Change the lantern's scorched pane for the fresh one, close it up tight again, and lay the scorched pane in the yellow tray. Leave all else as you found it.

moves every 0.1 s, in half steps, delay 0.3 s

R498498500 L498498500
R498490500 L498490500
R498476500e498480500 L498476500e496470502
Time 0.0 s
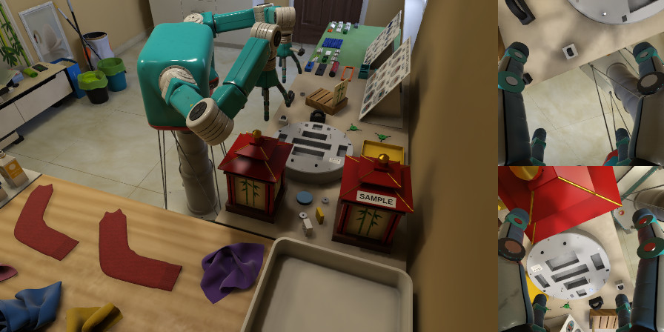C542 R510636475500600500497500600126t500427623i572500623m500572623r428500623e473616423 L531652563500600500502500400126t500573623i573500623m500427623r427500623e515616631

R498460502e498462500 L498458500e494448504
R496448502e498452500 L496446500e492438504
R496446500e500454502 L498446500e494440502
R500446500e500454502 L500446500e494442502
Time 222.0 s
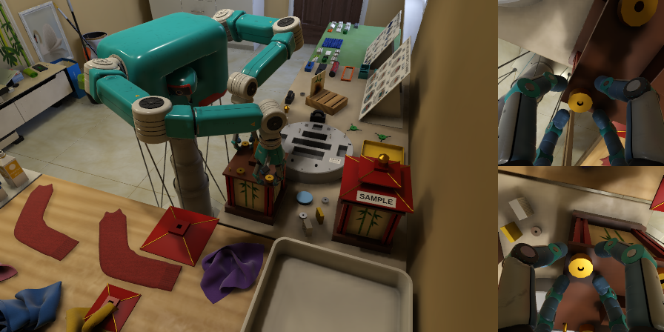C542 R512669426500600500434500575043t500472623i528500623m500528623r472500623e440610417 L493670468500600500582500443043t500528624i528500623m500472623r472500623e531601528

R498498502500476500500e500492500 L500498502500392500500
L498496502500432500500e496486500
hold
hold
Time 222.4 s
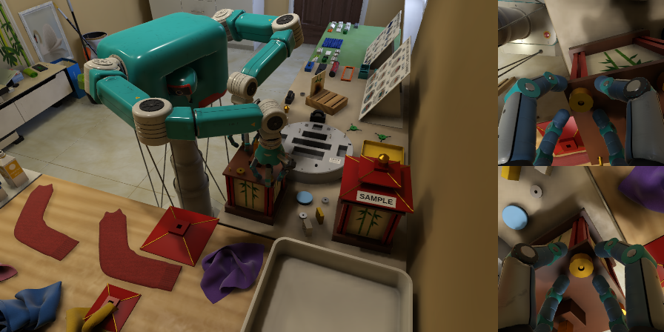C542 R512669426500600500401500511043t500472623i528500623m500528623r472500623e440611417 L493670469500600500596500527043t500528624i528500623m500472623r472500623e530599528

L498498500
hold
hold
Rt500509500i491500500m500492500r508500500 L498498502498502500500t500491499i492500500m500508500r508500500
R500496502t500512500i487500500m500489500r512500500 L498498502498506500500t500487499i488500500m500511500r511500500
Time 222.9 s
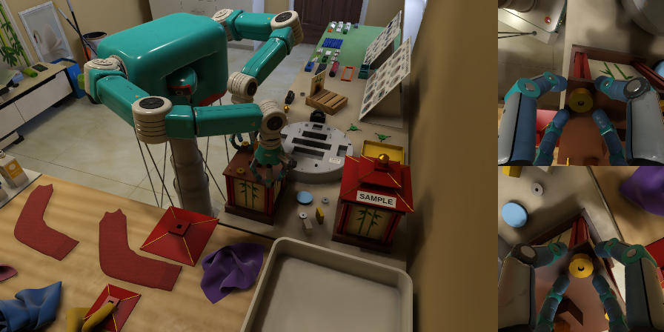C542 R512669426500600500401500510043t500472623i528500623m500528623r472500623e440610417 L493670469500600500584500554043t500528624i528500623m500472623r472500623e530597528

R500496502500502500500t500512500m500489500r512500500 L500498502500508500500t500488500i488500500m500511500r512500500
R498496500500504500500t500503499i495500498m500496499r505500499 L500496500500516500500t500498500i496500499m500504499r504500499
R498496500500508500500t500508496i488500494m500489495r511500495 L498496500500552500500t500494497i490500495m500510495r510500495
R498496502500516500500t500511494i483500491m500485492r515500492 L498496500500592500500t500489493i483500490m500516491r516500491
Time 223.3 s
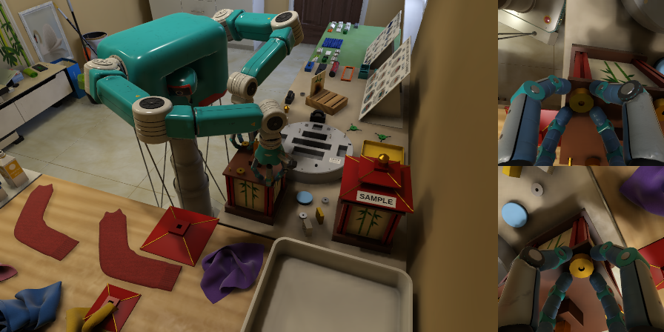C542 R512669426500600500401500511028t500480624i520500624m500521623r479500624e441610417 L493670469500600500586500551027t500519623i521500623m500479623r479500623e530597528

R498496502500554498500i485500492 L498498500502612500500t500485491i480500488m500519489r519500489
R498496502500594498500i486500493m500487494 L498496500500616498500t500489494i484500492m500514493r515500493
R498496502500610500500m500488494 L498496500500616498500t500491496i487500494m500512495r512500495
R498496502500614500500e504494502 L498496500500616500500
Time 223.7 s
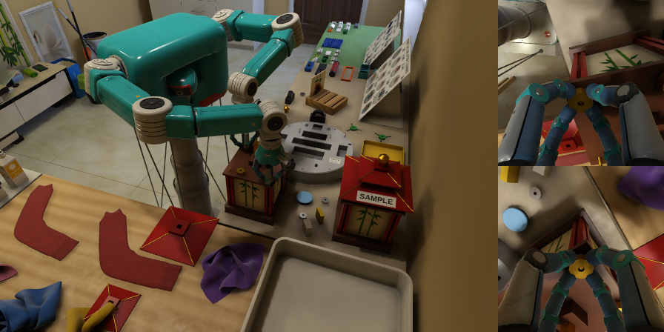C542 R512669426500600500403500522019t500484622i516500622m500516622r484500622e441610417 L493670469500600500600500506019t500516622i517500622m500484621r484500621e530598528

R498496502500616500500 L498496500500616500500t500490495i484500492m500515493r514500493
R498496502500616498500 L498496500500616500500t500488494i482500491m500517491r516500491
R498496502500616498500 L498496500500616500500t500487493i481500490m500518490r517500490
R498496502500616500500e502494502 L498496500500616500500
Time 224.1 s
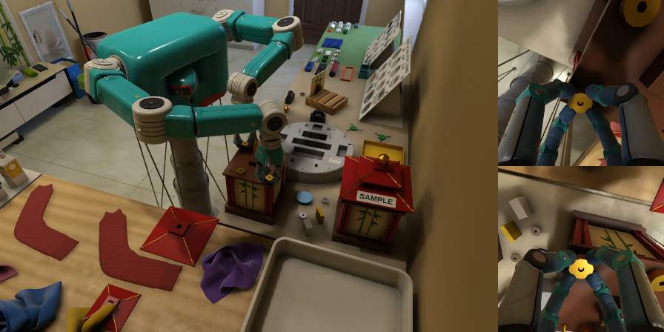C542 R512669426500600500450500587019t500484622i516500622m500516622r484500622e440610417 L493670468500600500569500428019t500516622i517500622m500484622r485500622e531601528

R498496502500616500500 L498496500500616500500
R498496502500616498500 L498496500500616500500
R498496502500616498500t500511495i485499493m500487494r514499493 L498496500500616500500
R498496502500616500500t500510495i487499493m500488494r513499493e500490502 L498496500500616500500
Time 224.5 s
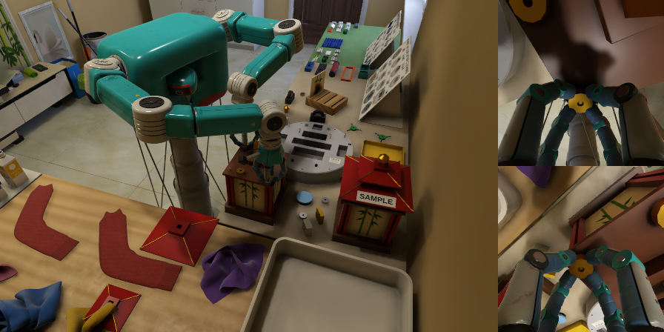C542 R512669426500600500534500594019t500484622i516500622m500516622r484500622e440609417 L493670469500600500489500401019t500516622i516500622m500484622r485500621e532603529

R498496502502616500500i487499494r513499493 L498496500500616500500
R498496502500616498500t500510495i486499493m500487494r515499492 L498496500500616500500
R498496502500616498500i487499494m500488494r514499493 L498496500500616500500
R498496502500616498500i487499494r514499493e500492500 L498496500500616500500
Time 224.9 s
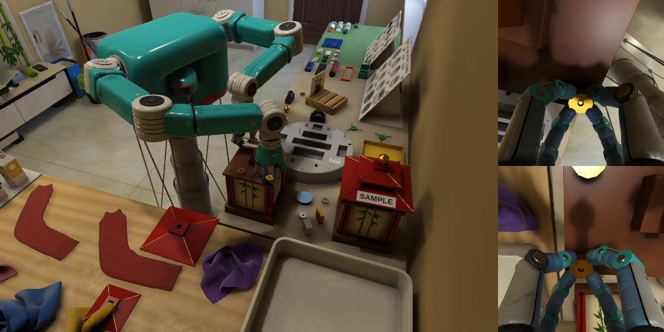C542 R512669426500600500594500535019t500484622i516500622m500516622r484500622e440608417 L493670469500600500417500444018t500516622i516500622m500484622r484500621e532605529

R498496502500616500500i487499494r514499493 L498496500500616500500
R498496502500616500500i486499493m500486494r515499492 L498496500500616500500
R498496502500616498500i487499494m500487494r514499493 L498496500500618500500
R498496502500616498500t500511494i484499492m500485492r516499491e500492500 L498496500500616500500
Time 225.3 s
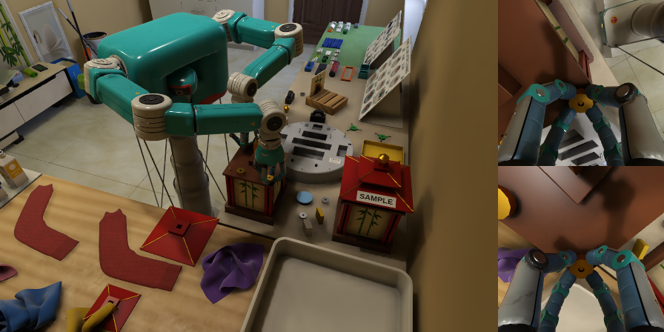C542 R512669426500600500587500451019t500484622i516500622m500517622r484500622e440608417 L493670469500600500404500527018t500516622i516500622m500484621r484500621e532606529

R498496502500616498500t500509495i487499494m499487494r513499493 L498496500500614500500
R498496502500616498500i487499494r513499493 L498496502500616500500
R498496502500616498500i486499493r513499493e502494500 L498496500500616500500
R500496502500616500500i486499493r513499493 L498496500500608500500t500490495i486500493m500515492r515500492
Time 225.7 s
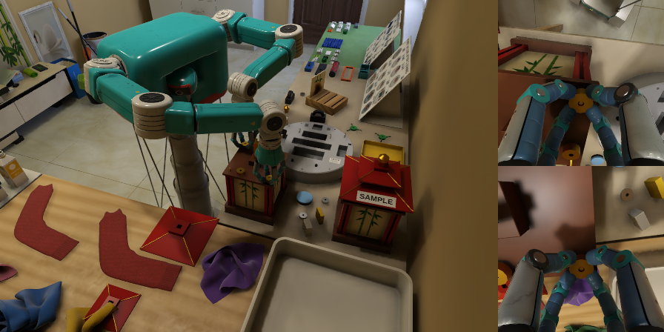C542 R512669426500600500519500402019t500484622i516500622m500516622r484500622e441607417 L493670469500600500458500591018t500516622i516500622m500484621r484500621e532607529

R500496502500616500500i486499493r513499493 L498496502500568500500t500491495i488500494m499512493r513500493
R498496502500608498500i486499493r513499493 L498496502500524498500t500490495i486500493m499515492r515500492
R498496502500566498500t500511495i484499492m499485492r515499492e500490500 Lt500492496i489501495m499511494r512500494e498498496
R498496502500524500500t500509495i486499493m499487493r513499493 L498496502500500500500
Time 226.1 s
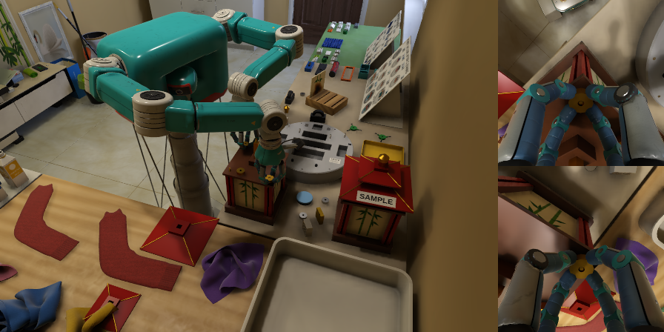C542 R512669426500600500437500422019t500484622i516500622m500517622r484500622e441606418 L493670469500600500536500593019t500516622i516500622m500484621r484500621e532608529

R498496502500504500500i486499493r513499493 Li489501495
Ri486499493m499488494r513499493 Lm499512494
Rt500507497i490499496m500490496r510499496 Lt500494497i491501496m499509496r509500496
R498496502500496500500t500503499i496500499m500497499r503500499 Lt500498499i497500499m500503499r503500499
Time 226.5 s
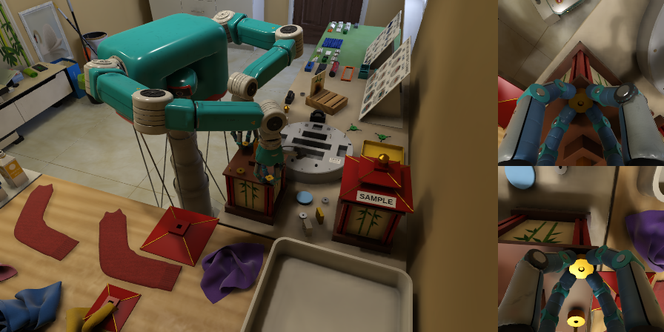C542 R512669426500600500411500454019t500484622i516500622m500516622r484500622e441604418 L493670469500600500540500592019t500516622i517500622m500484621r484500621e532608529

R498496502500486500500t500499500i501500500m500501500r499500500 Lt500501500i501500500m500499500r499500500
R498496502500448500500t500498500i502500500m500502500r498500500 L498498502500498500500t500502500i502500500m500498500r498500500
R498496502500406500500t500497500i503500500m500503500r497500500 L498498502500486500500t500503500i503500500m500497500r497500500
R498496502500388502500t500496500i504500500m500504500r496500500 L498498502500446500500t500504500i504500500m500496500r496500500
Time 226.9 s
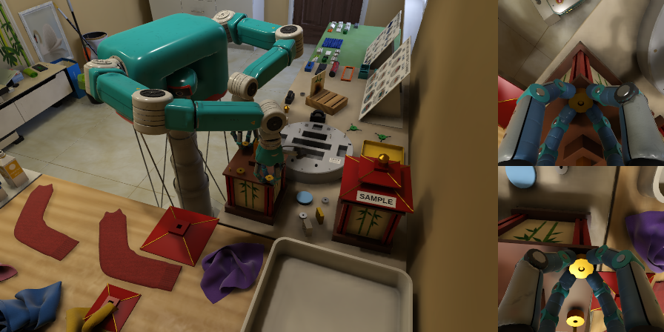C542 R512669426500600500413500451020t500483623i517500623m500517622r484500622e441604418 L493670469500600500540500592020t500517622i517500622m500483622r484500622e532608529

R498496502500384502500t500495500i505500499m500506500r494500500e502504500 L498498500500408500500
R498498500500384500500t500495500m500504500 L498496500500388500500t500503500i504500500r497500500
R498498500500384500500i503500500 L498496502500384500500t500503501m500497501r497500501
R498498500500384500500m500501501r498500501e500502498 L498498502498384500500m500497501r497500501
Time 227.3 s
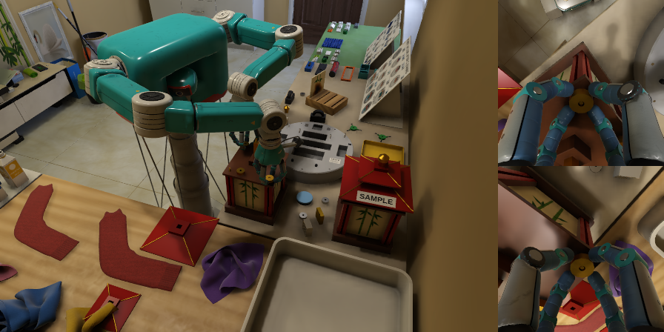C542 R512669426500600500463500407028t500480623i521500623m500521622r480500622e441606417 L493670469500600500513500599028t500521622i520500623m500480622r480500622e532608529

R500496502500384500500 L500498502498384500500i502500501
R500496502498384500500 L500496502500384500500t500501500
R498498502498384500500 L498496500500384500500
R498498500500382502500 L498498500500382500500r499500500
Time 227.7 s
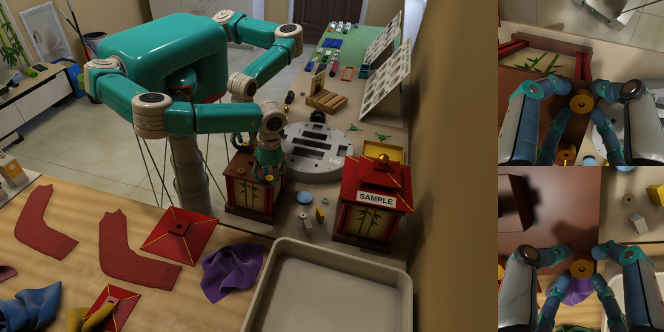C542 R512669426500600500547500412036t500476623i524500623m500524623r476500623e441607417 L493670469500600500433500574034t500524623i523500623m500477623r477500623e532607529

R498496500500384502500e498502500 L498498500498384500500
R498498502500384500500 L498496502498384500500
R498496502500384500500 L498496502500384500500
R498498500500384502500e502500502 L500498500500382500500
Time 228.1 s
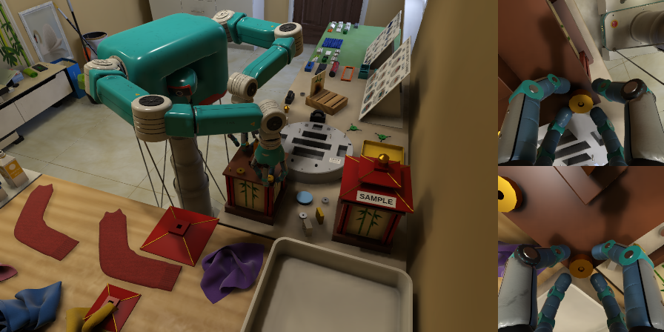C542 R512669426500600500598500480036t500475623i525500623m500525623r475500623e440608417 L493670468500600500400500497035t500525623i525500623m500476623r476500623e532606529

R500496500498384500500 L500498500500384500500
R500496502498384500500 L498496502498386500500
R498498502500384502500 L498498502498384500500
R500498502500384502500 L500498502500384500500
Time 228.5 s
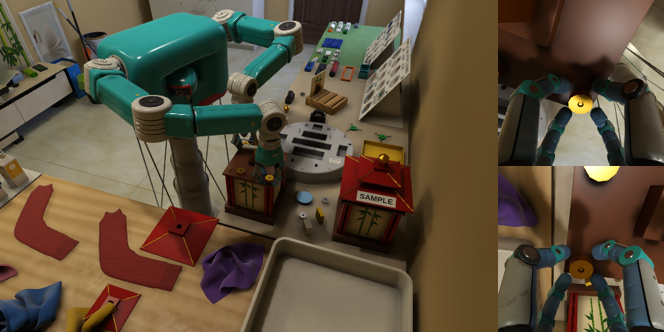C542 R511669426500600500579500561036t500475623i525500623m500524623r475500623e440609417 L493670468500600500438500421035t500525623i525500623m500476623r475500623e532604529

R500498502500384500500e500498500 L500496502500384500500
R498496500500384500500 L498496500500384500500
R498494500500384500500 L498498502500384500500
R500498502500382500500 L498498502500382500500
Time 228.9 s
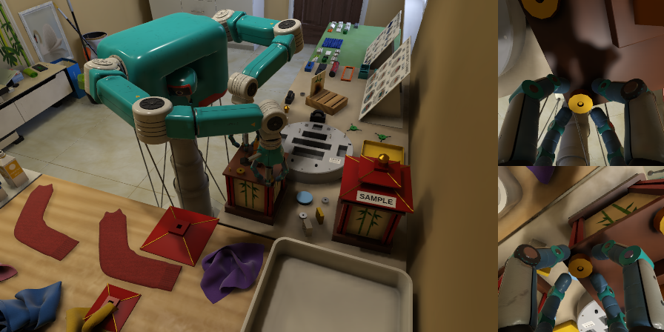C542 R512669426500600500503500600036t500475623i525500623m500524623r475500623e441610417 L493670469500600500520500402035t500525623i525500623m500476623r475500623e532603529

R500498502500384500500 L500496502498384500500
R498498502498384500500e502496500 L498496500498384500500
R498496502498390500500 L498498502500382500500
R498494500500432500500 L498498502500384500500
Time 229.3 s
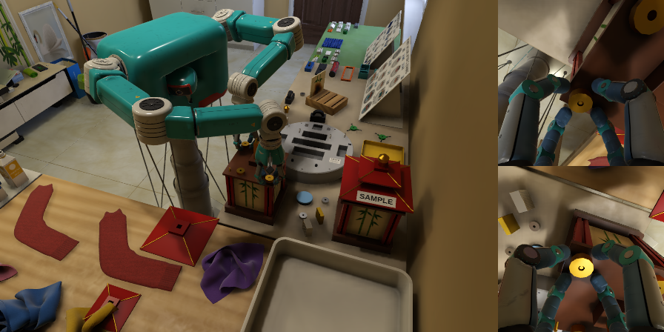C542 R512669426500600500426500567036t500475623i525500623m500524623r475500623e440610417 L493670468500600500588500452035t500525623i525500623m500476623r475500623e531601528

R498498500500476500500 L500496500500392500500
L498496500500432500500
L498498502500476500500
hold
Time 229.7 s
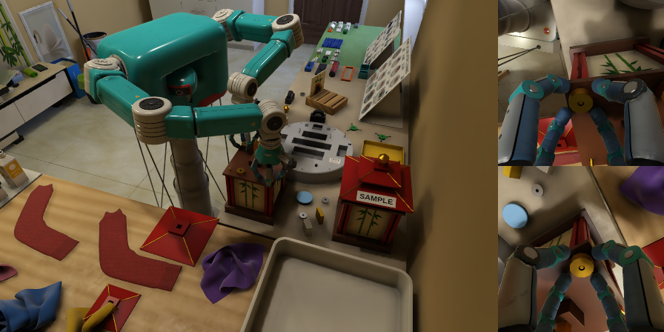C542 R512669426500600500401500510036t500475623i525500623m500524623r475500623e440610417 L493670469500600500593500536035t500525623i525500623m500476623r475500623e531599528

hold
Rt500503501i496500501m500495500r505500500 L500498502500504500500t500496500i495500500m500503500r504500500
Rt500511501i489500501m500489500r511500500 L498496502500506500500t500489500i488500500m500511500r511500500
R500496502500502500500t500509501i491500500m500491500r509500500 L498496502500508500500t500494498i491500497m500508498r508500498
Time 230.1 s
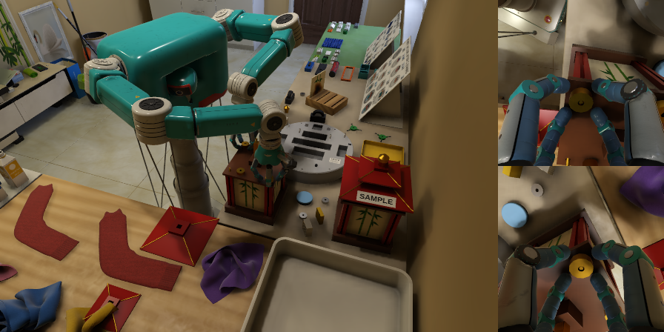C542 R512669426500600500400500510036t500475623i525500623m500524623r475500623e440610417 L493670469500600500584500554035t500525623i525500623m500476623r475500623e530598528

R500496502500506500500t500507497i490500496m500489496r511500496 L498498500500516500500t500498500i497500499m500502500r502500500
R498496502500508500500t500513492i480500488m500479488r521500488 L498498500500554500500t500499500i498500499m500501500r504500500
R498496502500516500500t500520487i470500480m500469479r530500480 L500496500500596500500t500490496i486500494m500512495r513500495
R498494502500554500500t500521487i470500479m500469479r530500479 L500496502500616500500t500482491i475500486m500523487r523500487
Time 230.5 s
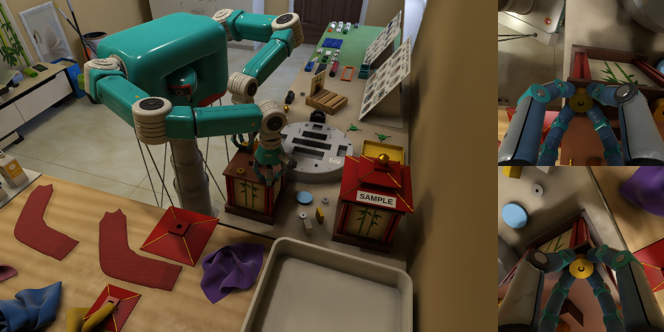C542 R512669426500600500401500511022t500483624i518500624m500518624r483500624e440610417 L493670469500600500587500550022t500518623i517500623m500483623r482500623e530598528

R498494502500596498500t500515492i478500487m500477487r522500487 L498496502500620500500t500482490i473500484m500525485r524500485
R498494500500616498500t500514493i479500488m500479488r521500488e502492500 L498496500500620498500t500485492i477500487m500521488r520500488
R498494500500618500500 L498496500500618498500i476500486m500522487r522500487
R498494502500620500500 L498496500500620500500
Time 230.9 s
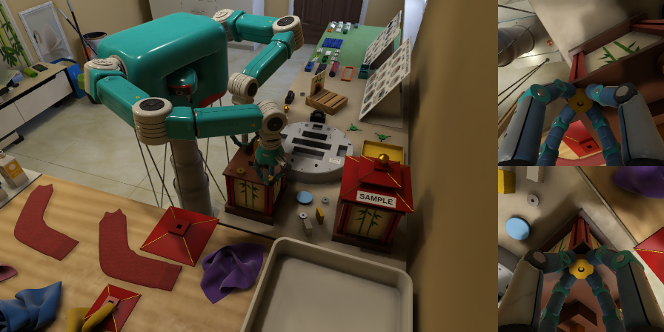C542 R512669426500600500408500540018t500484622i516500622m500515622r485500622e440611417 L493670469500600500598500482019t500516622i516500623m500484622r485500622e531600528

R498494502500620498500t500514492m500478487 L498496500500622500500t500484491i474500485m500523486r523500486
R498494502500618498500e502492500 L498496500500620500500t500483490i473500483m500525484r524500484
R498494502500620500500 L498496500500620500500t500481489i471500481m500527482r527500482
R498494502500620500500 L498496500500620500500t500480488i469500479m500529481r528500481
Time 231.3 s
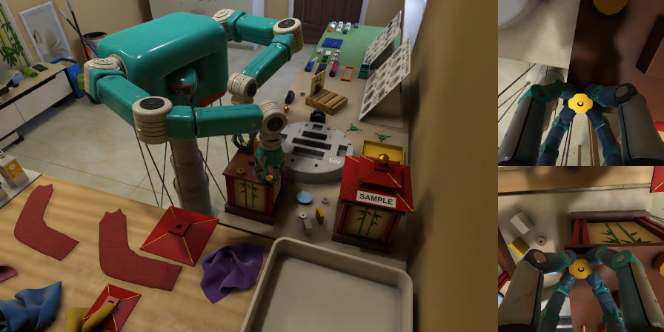C542 R512669426500600500473500596018t500484623i516500622m500515623r485500623e440610417 L493670468500600500548500412018t500516622i516500623m500484622r485500622e531602528

R498494502500620498500 L498496500500620500500
R498494502500618498500e500492500 L498496500500618500500i470500479
R498494502500618498500 L498496500500618500500
R498494504500620500500 L498496500500618500500
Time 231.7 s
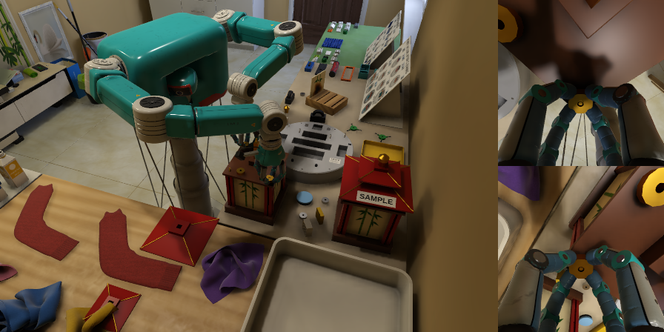C542 R512669426500600500558500581018t500484622i516500622m500516623r485500623e441609417 L493670469500600500461500408018t500515622i516500623m500484622r485500622e532604529

R498494504502620500500 L498496500500620500500
R498494504500618498500t500515492i478499488m500477486r523499486e500494500 L498496500500620500500
R498494504500618498500t500517490i475499485m500474483r526499483 L498496500500616500500
R498494504500620498500t500519488i473499482m500471480r529499480 L498496500500598500500
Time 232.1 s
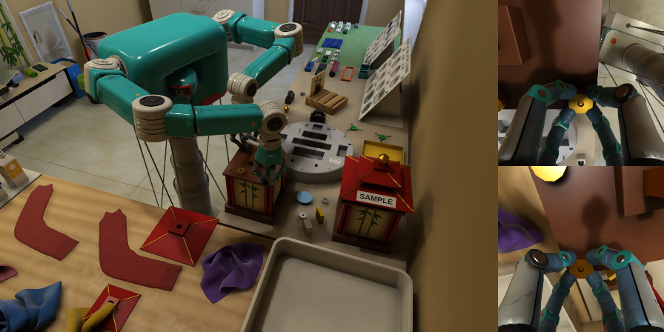C542 R512669426500600500600500506018t500484622i516500622m500516623r484500623e440609417 L493670469500600500404500472018t500515622i516500623m500484622r485500622e532606529

R498494504502616498500t500520488i472499481m500470479r530499479e500492500 L498496500500576500500
R498494504500598498500i472499481r530499479 L498496500500566500500
R500494504500578500500i472499481 L498496500500562500500
R500494504500568500500 L498496500500562500500
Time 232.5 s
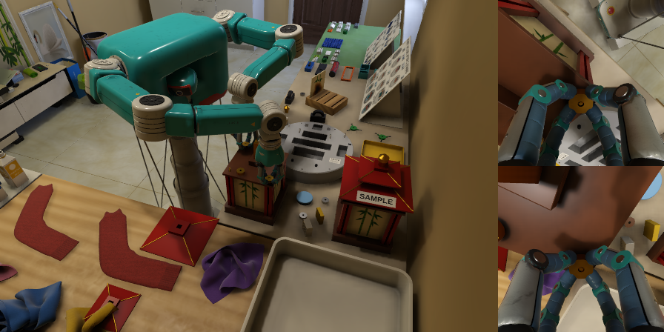C542 R512669426500600500568500426018t500485622i516500622m500516623r485500623e440608417 L493670469500600500412500548018t500515622i516500622m500484622r485500622e532607529

R500494504500564498500 L498496500500562500500
R500494504500562498500 L498496502500560500500
R500494504500560498500e500492500 L498496502500560498500
R500494504500560500500 L498496500500562498500
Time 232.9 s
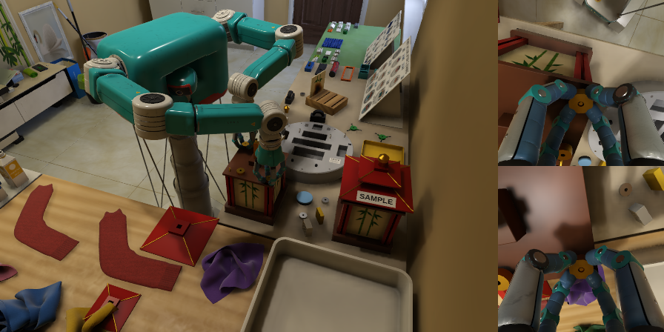C542 R512669426500600500515500401018t500485622i516500622m500516623r485500623e441607417 L493670469500600500443500582018t500515622i516500623m500484622r485500622e532607529

R500494504500558500500 L498496500500560500500
R500494502500546498500 L498496502500546500500
R500494502500530498500 L498496502500530500500
R500494502500522500500 L498496502500522500500
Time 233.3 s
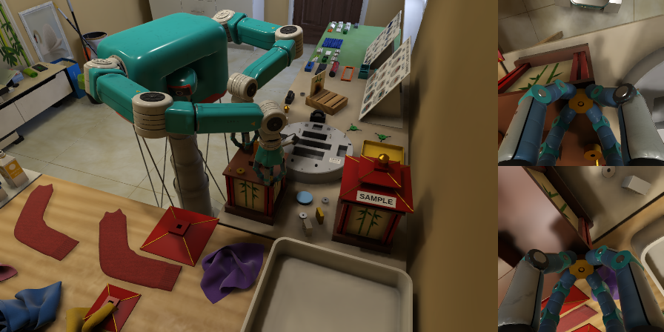C542 R512669426500600500471499404018t500485622i516500622m500516623r485500623e441606417 L493670469500600500485500599018t500516622i516500623m500484622r485500622e532608529

R500494502500522500500 L498496502500522500500
R498496502500496500500 L498498502500498500500
L498498502500488500500
hold
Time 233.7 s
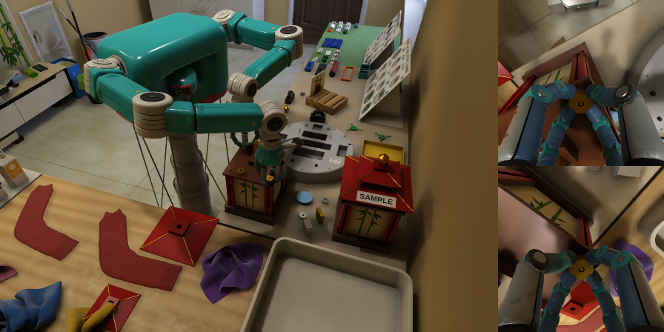C542 R512669426500600500451500413018t500485622i516500622m500516623r485500623e441606417 L493670469500600500507500600018t500516622i516500623m500484622r485500622e532608529

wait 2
R500496502500504500500
R500496502500508500500
R500496502500508498500
R500496502500512498500
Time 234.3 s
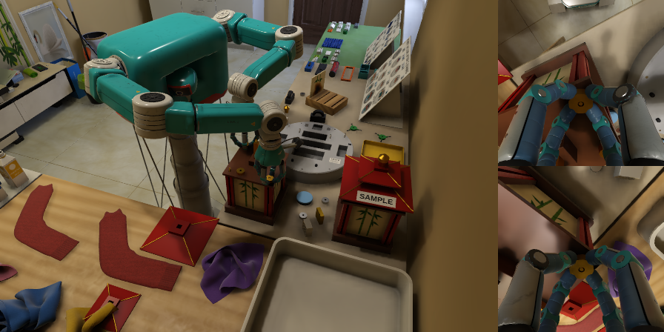C542 R512669426500600500454500411018t500485622i516500622m500516623r485500623e441607417 L493670469500600500503500600018t500515622i516500623m500484622r485500622e532608529

R500496502500528498500
R500496502500540500500t500518489i472499482m500469478
R500496502500536500500 Li470499479m500528481r528499481
R500496502500526500500
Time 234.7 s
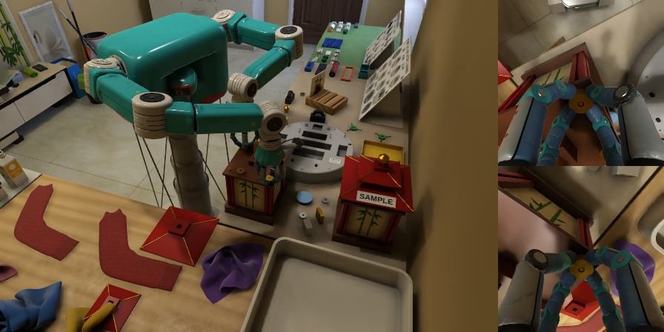C542 R512669426500600500449500414018t500485622i516500622m500516623r485500623e441607417 L493670469500600500503500600018t500515622i516500623m500484622r485500622e532608529

R498496502500500500500 L498498502500500500500i470499479r528499481
Li470499479r528499481
Li470499479r528499481
Li470499479r528499481
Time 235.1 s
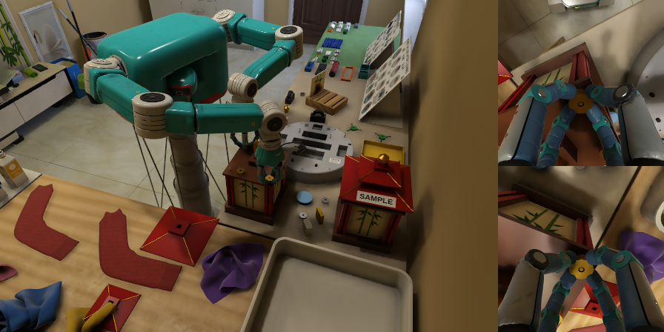C542 R512669426500600500431500428018t500485622i516500622m500516623r485500623e441607417 L493670469500600500503500600018t500515622i516500622m500484622r485500622e532608529

Li470499479r528499481
Rt500518490i473499483m501471479r528499480 Lt500481489i471499480m500527482r527499482
R500496502500500500500t500509496i486500493m500484492r515500492 Lt500491495i485499492m500514493r514499493
R500496502500498500500t500499500i500500501m500500501r500500501 Lt500501500i500500501m500500501r500500501
Rt500498500i501500500m500501500r499500500 Lt500502500i501500500m500499500r499500500
R498496502t500497500i503500500m500502500r498500500 Lt500502500i503500500m500497500r498500500
R498488502500498500500t500497500i503500499m500503499r497500499 L500498502500500500500t500503500i503500499m500497499r497500499
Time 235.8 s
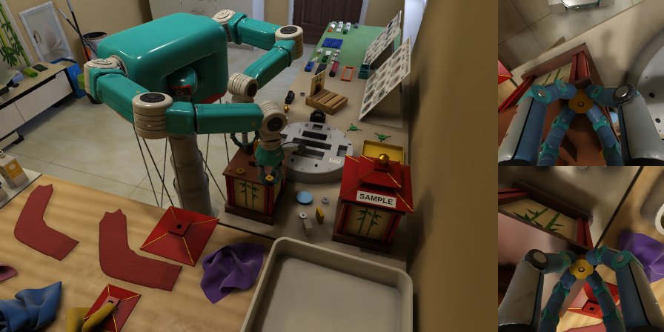C542 R512669426500600500435500424018t500484622i516500623m500516623r485500623e441607417 L493670469500600500503500600018t500516622i516500623m500484622r484500622e532608529

R498474500500496500500t500491500i509500499m500509499r490500499 L500498502500496500500t500509500i509500500m500491500r491500500
R498470500500470500500i509500500m500510500r490500500 L498496502i510500500m500491500r490500500
R498478500500430500500m500507500 L498494500i508500500r492500500
R498482500500402500500t500497500 L498486500500498500500t500503500i504500500r496500500
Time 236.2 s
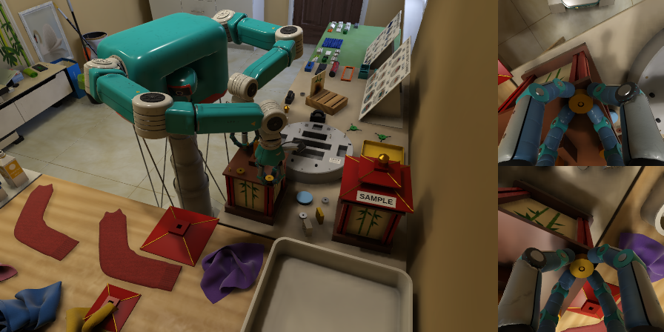C542 R512669426500600500436500423024t500481623i519500623m500519623r482500623e441606417 L493670469500600500503500600024t500519623i519500623m500481623r482500623e532608529

R496484500500394500500i501500500e496492498 L500474500500496500500
R492486502500392502500 L500470502500468500500
R492488502500392502500 L498476502500428498500
R490492501500392500500 L500482502500402498500
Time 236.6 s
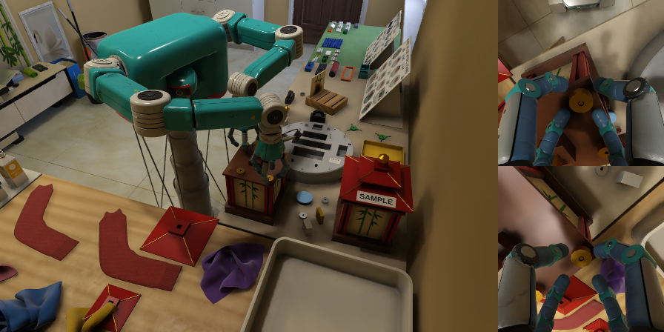C542 R512664426500600500476500403041t500473623i527500623m500527623r473500623e440605417 L493669469500600501500499600041t500527623i527500623m500473623r473500623e532608529

R488492499500390500500 L502484500498392500500
R486492499500392500500e490498491 L504488502498390500500
R486492499500392502500e486496491 L504488502498390500500
R484494499500392502500e488500491 L508490502500392500500
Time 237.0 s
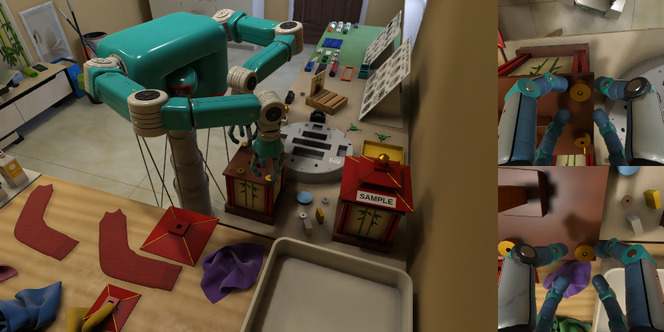C542 R510662426500600500554500416041t500473623i527500623m500527623r472500623e439605416 L494665469500600501456499590042t500528623i528500623m500472623r472500623e532604529

R484494501500390500500e487500489 L510492503500392500500
R482494501500390500500 L512496503500390500500
R482492501500392500500 L514496503498390500500
R482496503500394502500 L514496503498390500500
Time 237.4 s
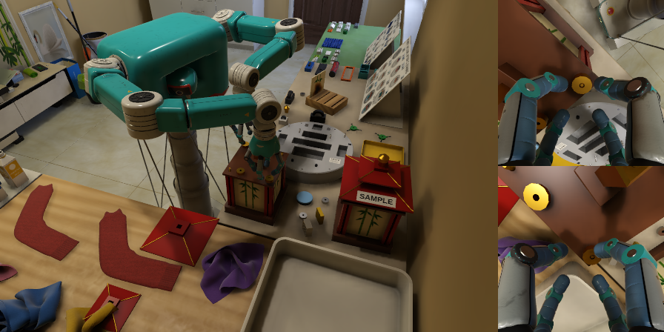C542 R507661426500600500598500481041t500473623i527500623m500527623r472500623e436604414 L495663469500600500404500529042t500528623i528500623m500472623r472500623e533602530

R484496503500392502500 L514496503500390500500
R482494503500390500500e488498491 L514496501500390500500
R480494505500392500500e483494489 L514496499500392498500
R480492507500392500500 L516496499500392500500
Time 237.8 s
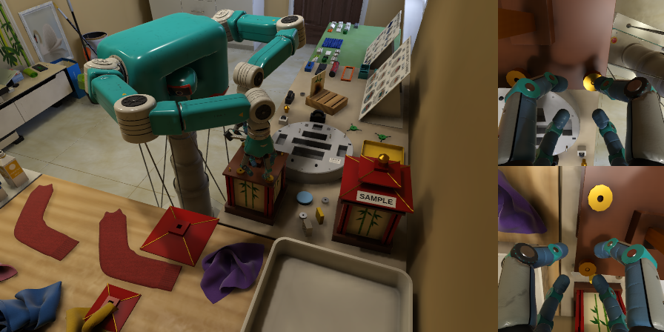C542 R504660426500600500581500558041t500473623i527500623m500527623r472500623e433605411 L498662469500600500414500450042t500528623i528500623m500472623r472500623e534600532

R479494509500392500500 L516496499498392500500
R479496511500392502500 L516498497500390500500
R477492513498390500500 L516496495500390500500
R473490517500392500500e482494491 L516496493500392500500
